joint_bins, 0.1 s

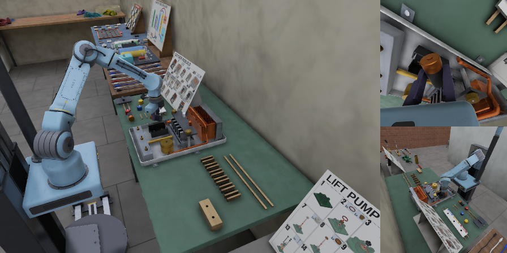R joints -58 48 -54 103 30 64 13, 529 205 83, 0 0 -100, 72 69 0, 32. Torso joints 456. Base. Camera 284 -904 772, 30 77 -57, 92 -38 -3

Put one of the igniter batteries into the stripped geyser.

128 133 119 128 133 135 148 4 128 128 128 128
